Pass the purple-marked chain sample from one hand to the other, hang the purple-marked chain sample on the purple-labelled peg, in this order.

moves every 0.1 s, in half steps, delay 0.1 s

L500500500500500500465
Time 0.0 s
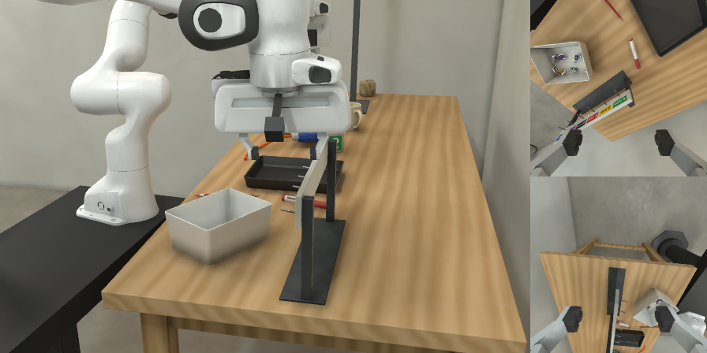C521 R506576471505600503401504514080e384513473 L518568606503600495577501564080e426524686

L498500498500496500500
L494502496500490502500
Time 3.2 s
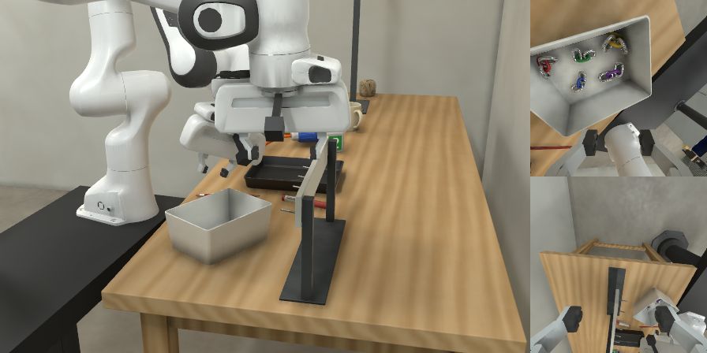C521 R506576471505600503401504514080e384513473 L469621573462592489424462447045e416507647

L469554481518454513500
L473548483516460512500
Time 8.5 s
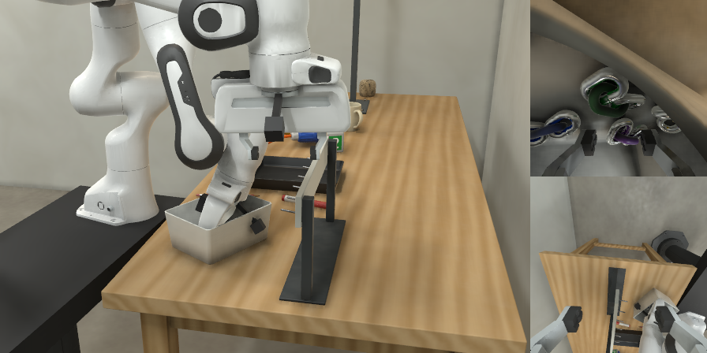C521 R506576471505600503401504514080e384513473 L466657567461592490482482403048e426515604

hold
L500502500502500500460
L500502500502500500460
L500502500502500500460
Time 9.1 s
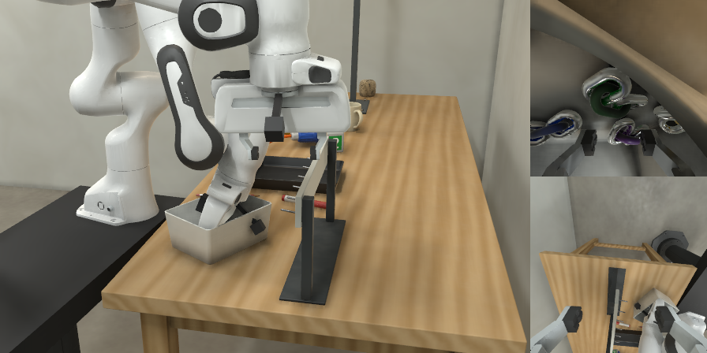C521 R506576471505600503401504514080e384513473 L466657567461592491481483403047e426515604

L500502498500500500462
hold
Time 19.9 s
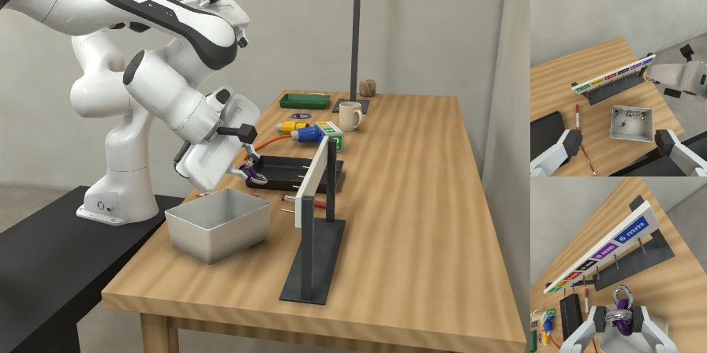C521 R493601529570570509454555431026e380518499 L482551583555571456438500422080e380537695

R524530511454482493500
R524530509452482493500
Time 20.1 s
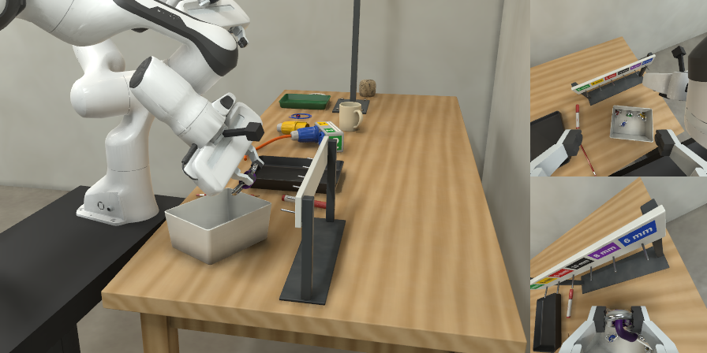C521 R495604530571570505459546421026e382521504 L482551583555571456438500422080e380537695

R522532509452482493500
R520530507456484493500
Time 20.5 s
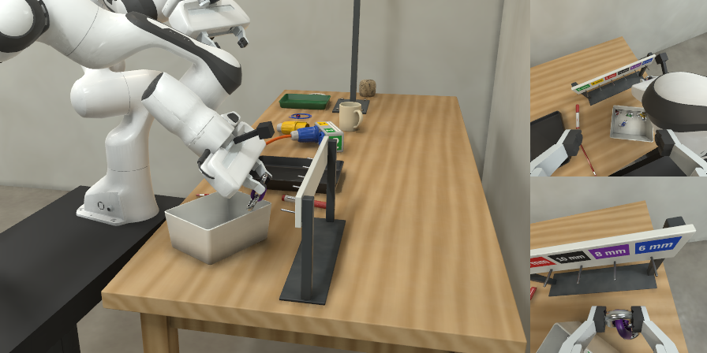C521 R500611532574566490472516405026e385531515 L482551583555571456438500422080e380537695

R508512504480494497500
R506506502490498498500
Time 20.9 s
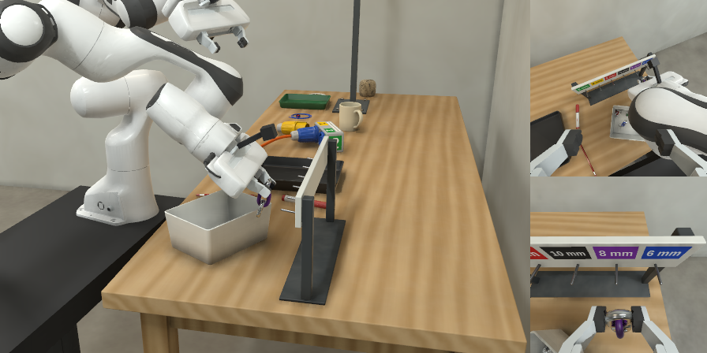C521 R502614533577562482477500403026e386538522 L482551583555571456438500422080e380537695

R498500500500500500500
hold
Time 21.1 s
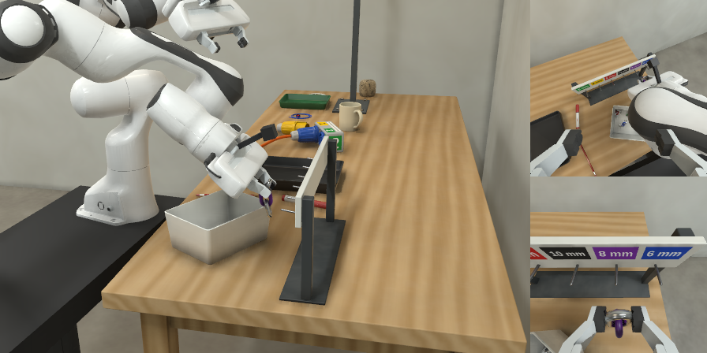C521 R502614533577562482477500403026e386538522 L482551583555571456438500422080e380537695

R504504500
R512510498
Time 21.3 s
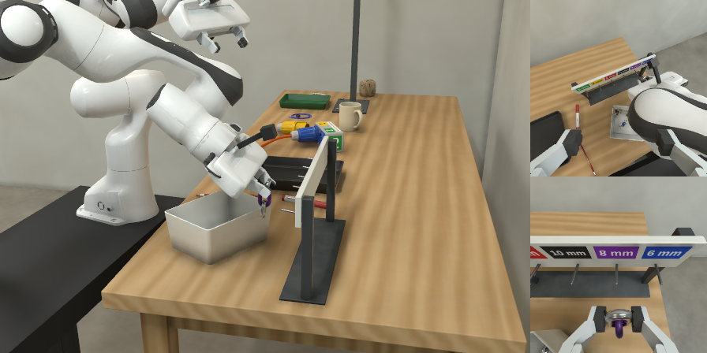C521 R502614533577562482477500403026e386538522 L482551583555571456438500422080e380537695

R522520495
R530526495
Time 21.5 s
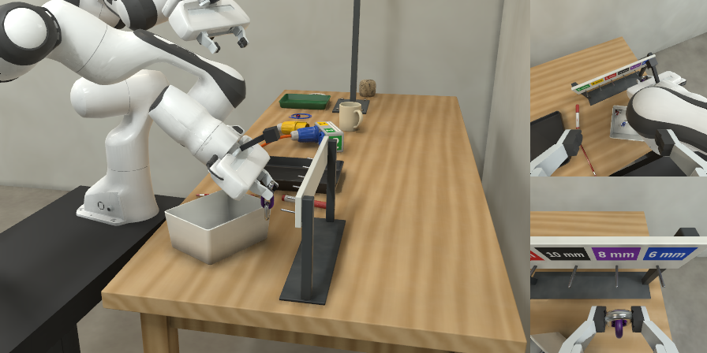C521 R503615532577562482477500403026e387539522 L482551583555571456438500422080e380537695

R534522495
R530514495
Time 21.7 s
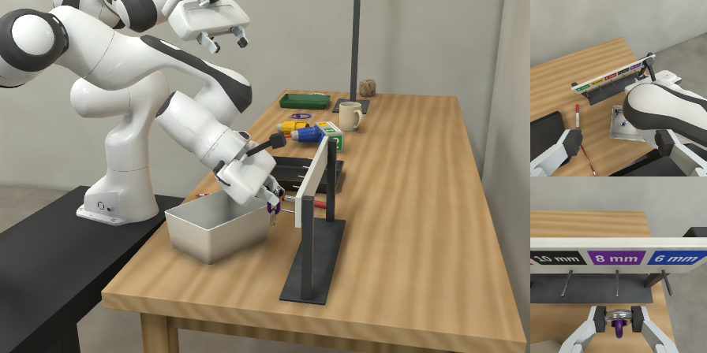C521 R507618532576562482477500403026e390542522 L482551583555571456438500422080e380537695

R526506495
R524504495
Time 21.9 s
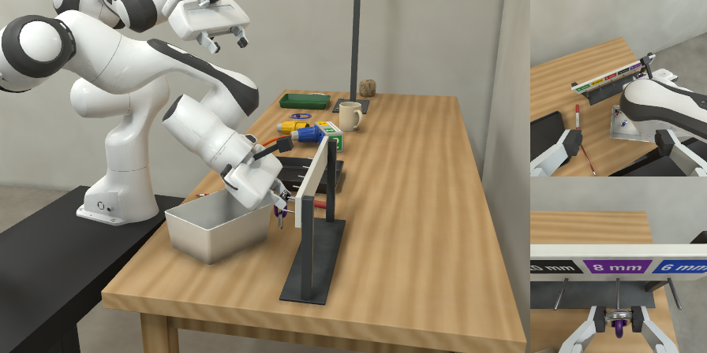C521 R510619531577562482477500403026e393544522 L482551583555571456438500422080e380537695

R520504495
R514506496
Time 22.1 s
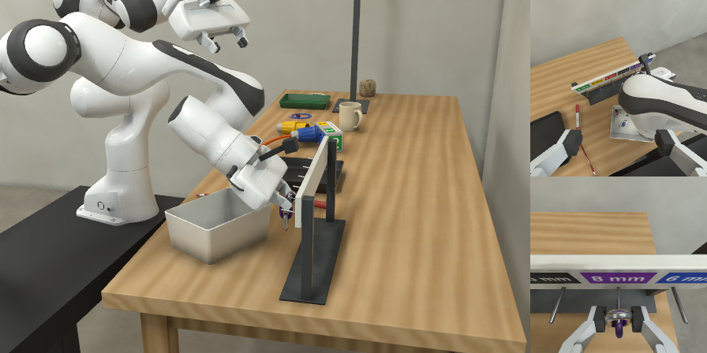C521 R513620531577562482477500403026e396546521 L482551583555571456438500422080e380537695

R510506498
R506504500
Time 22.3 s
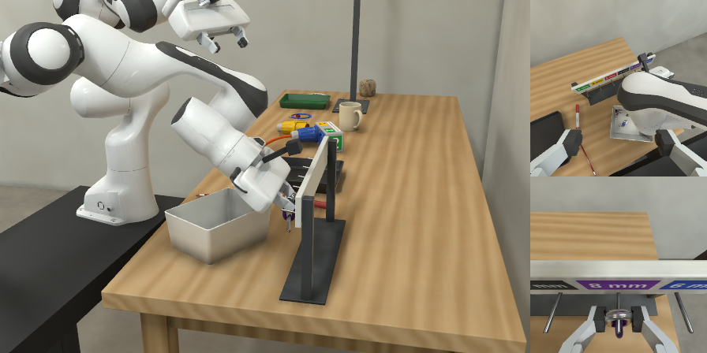C521 R514621530577562482477500403026e397547520 L482551583555571456438500422080e380537695

hold
R498502500
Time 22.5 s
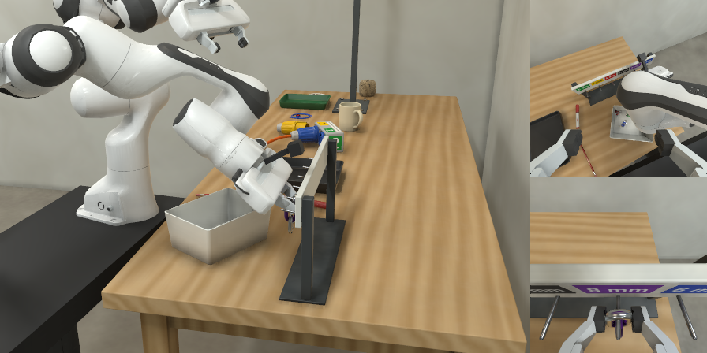C521 R515621530577562482477500403026e398547520 L482551583555571456438500422080e380537695

hold
R500500500
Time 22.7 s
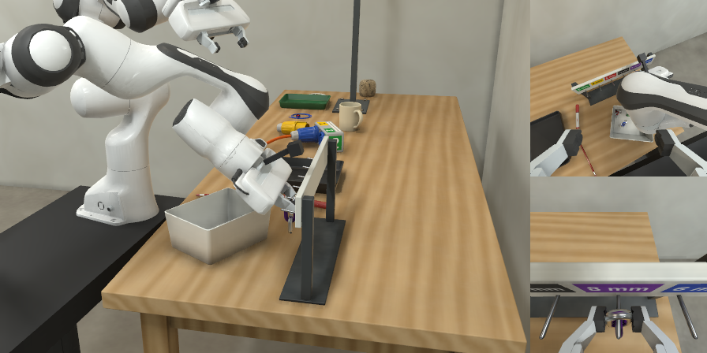C521 R515621530577562482477500403026e398547521 L482551583555571456438500422080e380537695

hold
R500500500500500500522
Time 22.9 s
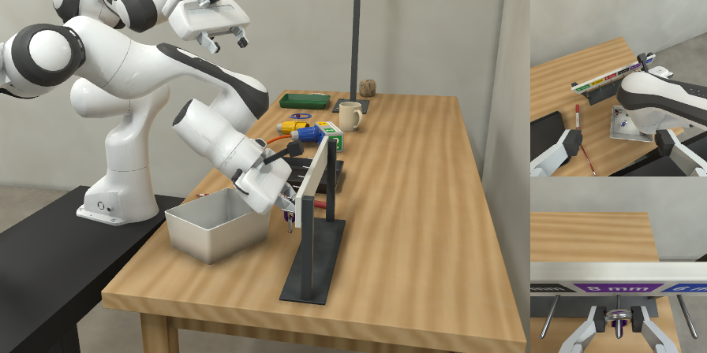C521 R515621530577562482477500403026e398547521 L482551583555571456438500422080e380537695

hold
hold
hold
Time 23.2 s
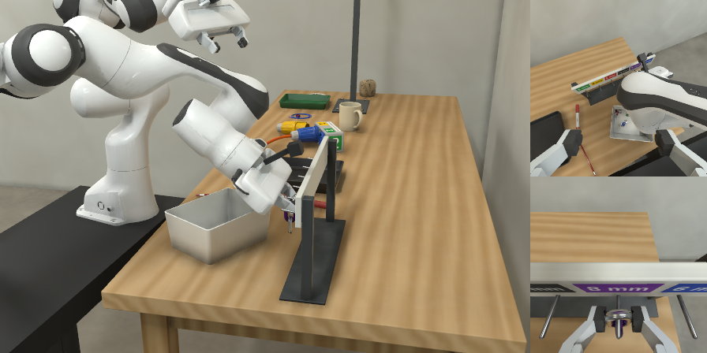C521 R515621530577562482477500403026e398547521 L482551583555571456438500422080e380537695

hold
hold
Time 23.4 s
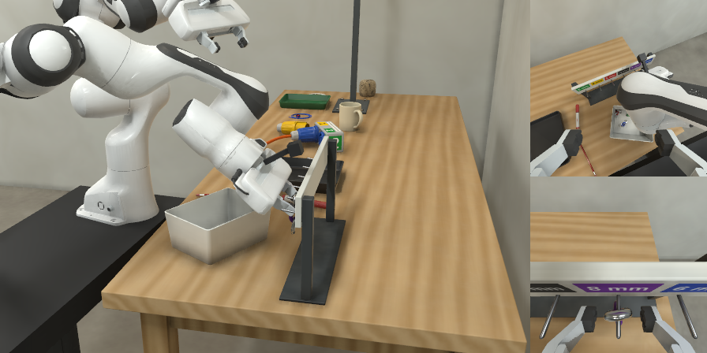C521 R515621530577562482477500403048e398547521 L482551583555571456438500422080e380537695

hold
hold
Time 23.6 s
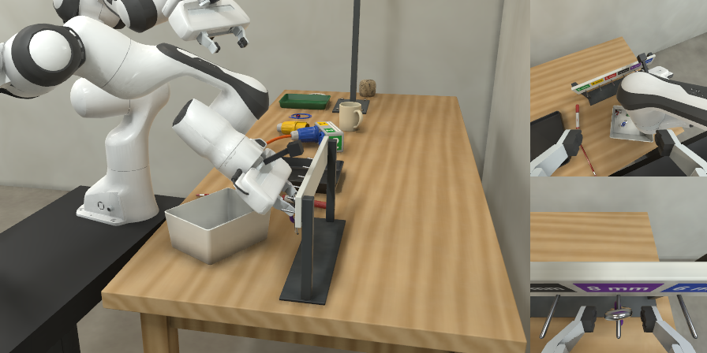C521 R515621530577562482477500403048e398547521 L482551583555571456438500422080e380537695

hold
hold
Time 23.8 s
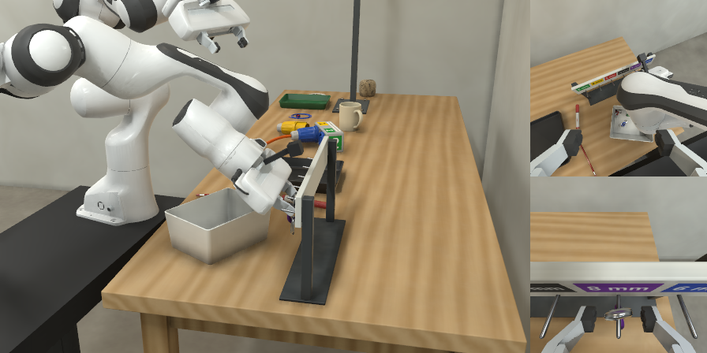C521 R515621530577562482477500403048e398547521 L482551583555571456438500422080e380537695

R496498500
R492492502
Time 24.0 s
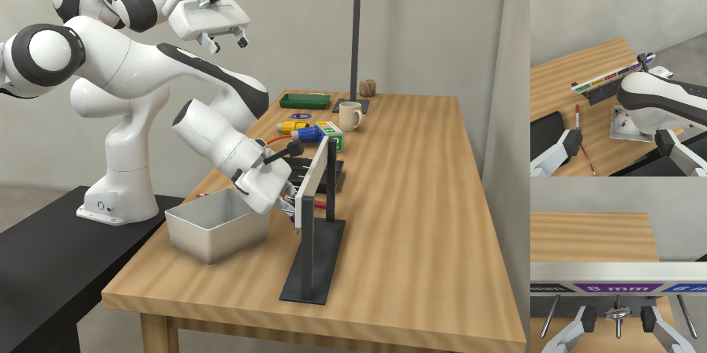C521 R515621530577562482477500403048e398547521 L482551583555571456438500422080e380537695

R480484503
R468474501
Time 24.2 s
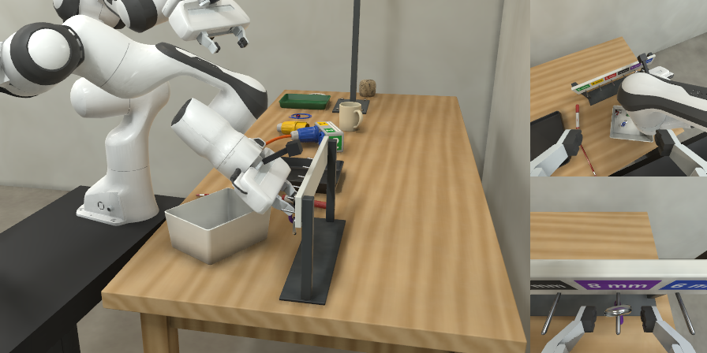C521 R514621531577562482477500403048e397547521 L482551583555571456438500422080e380537695

R452466495500500500532e450460503
R438458486
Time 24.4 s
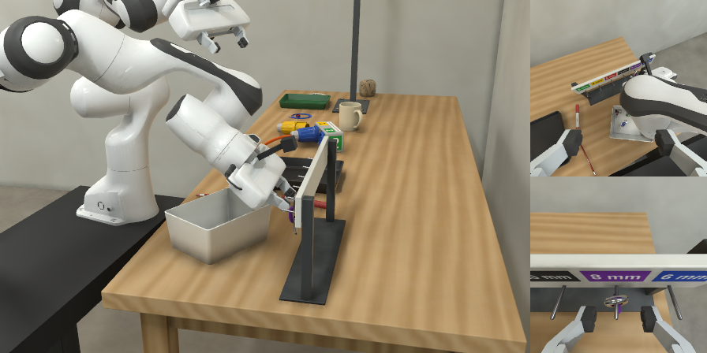C521 R511618531577562482477500403048e394543521 L482551583555571456438500422080e380537695

R429454476
R427452470
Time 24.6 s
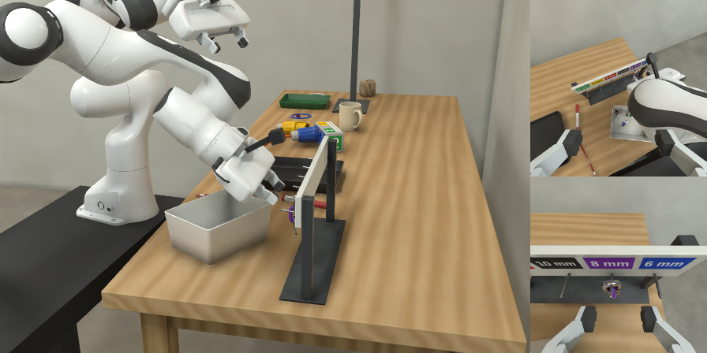C521 R504614529577562483478500402048e387538521 L482551583555571456438500422080e381537695

R437460474
R455472481
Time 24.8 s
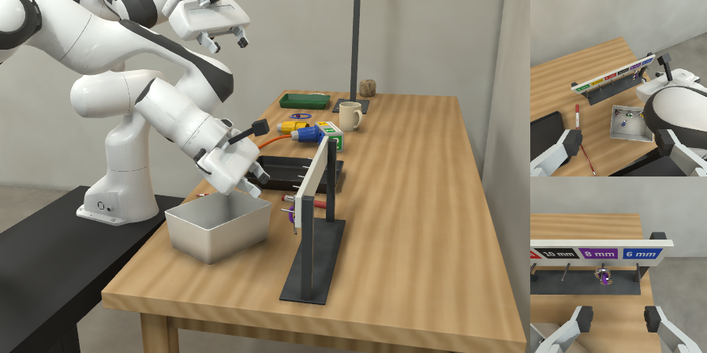C521 R496608526577562483478501402067e379531519 L482551583555571456438500422080e381537696

R476486489
hold
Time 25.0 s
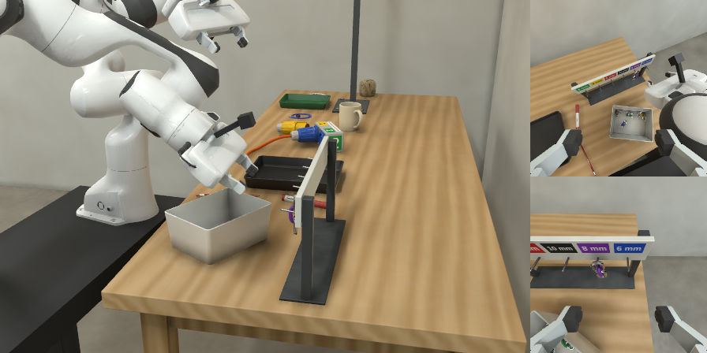C521 R491605524577562483478501402080e374527516 L482551583555571456438500422080e380537696

R498498500
hold
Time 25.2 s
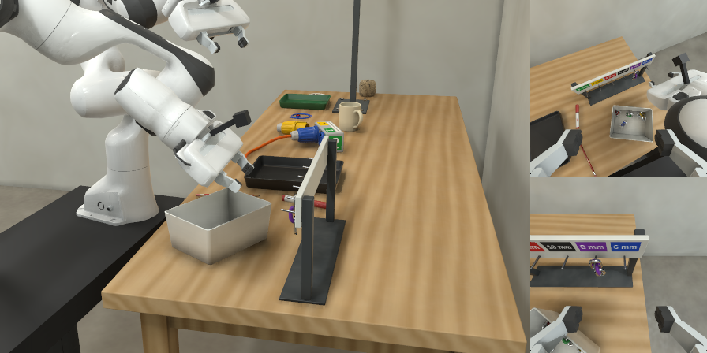C521 R490604524577562483478500403080e373526516 L482551583555571456438500422080e380537696

hold
hold
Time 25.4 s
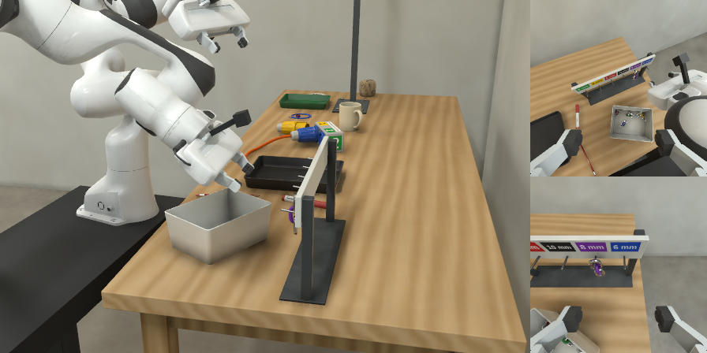C521 R490604523577562482477500403080e373526516 L482551583555571456438500422080e380537695

hold
hold
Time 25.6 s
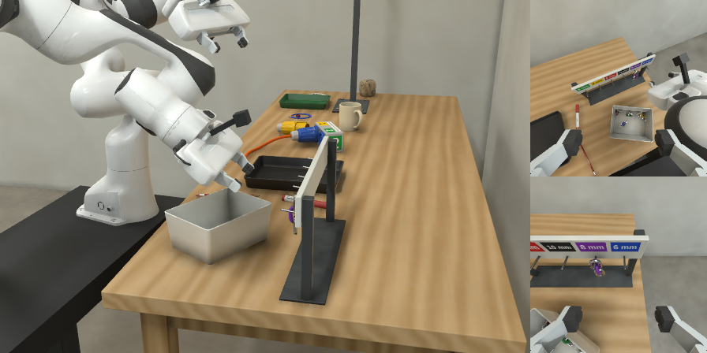C521 R490604524577562482477500403080e373526516 L482551583555571456438500422080e380537695

hold
hold
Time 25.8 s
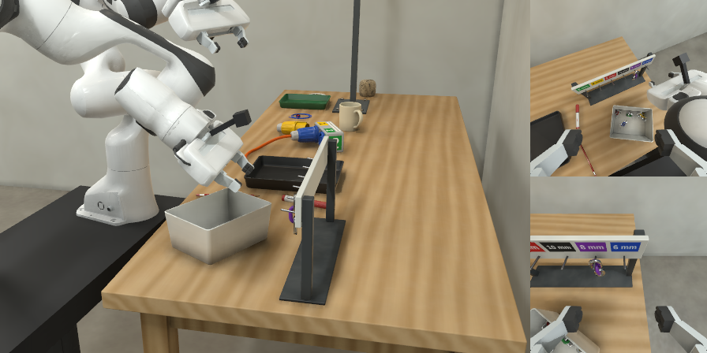C521 R490604524577562482477500403080e373526516 L482551583555571456438500422080e380537695

hold
hold
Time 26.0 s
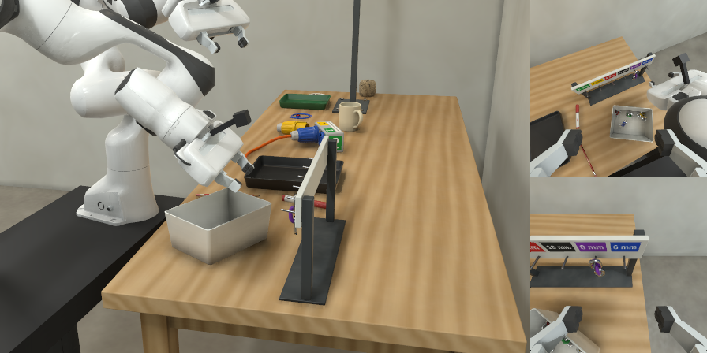C521 R490604524577562482477500403080e373526516 L482551583555571456438500422080e380537695

done
